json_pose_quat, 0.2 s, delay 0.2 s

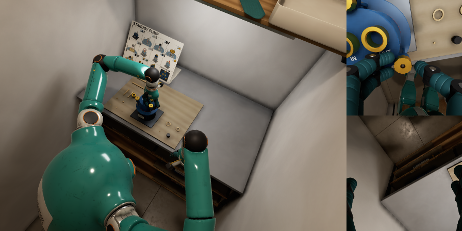R 325 -181 358, 0 0 -100, 0 100 0, 126, tips 0 -75 146, 12 74 147, -12 74 147. L 413 270 185, 0 0 -100, 27 -96 0, 26, tips 0 22 145, 12 -21 147, -12 -21 146. Base. Camera 72 -377 1145, 36 45 -82, 87 -49 11
{"right": {"position": [0.325, -0.181, 0.358], "rotation": [0.000, 0.000, 1.000, 0.000], "gripper": 0.126, "thumb": [0.000, -0.075, 0.146], "index": [0.012, 0.074, 0.147], "middle": [-0.012, 0.074, 0.147]}, "left": {"position": [0.413, 0.270, 0.185], "rotation": [0.002, -0.991, -0.137, -0.002], "gripper": 0.026, "thumb": [0.000, 0.022, 0.145], "index": [0.012, -0.021, 0.147], "middle": [-0.012, -0.021, 0.146]}, "base": [0.000, 0.000, 0.000]}

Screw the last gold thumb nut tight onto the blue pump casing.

{"right": {"position": [0.325, -0.180, 0.358]}, "left": {"position": [0.415, 0.271, 0.185], "rotation": [-0.002, -0.823, -0.569, -0.002], "gripper": 0.027, "index": [0.012, -0.022, 0.147], "middle": [-0.012, -0.022, 0.147]}}
